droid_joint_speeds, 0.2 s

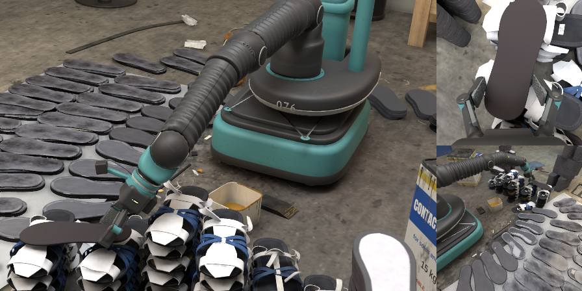R joints 2 85 27 -35 49 -100, 934 -129 170, 36 -45 -82, -86 -49 -11, 81. Torso joints 9. Camera 2061 568 1044, -83 -33 -44, -40 91 6

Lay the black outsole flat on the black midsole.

[0.01, -0.19, 0.30, -0.06, -0.10, 0.08, 0.35, 0.002]
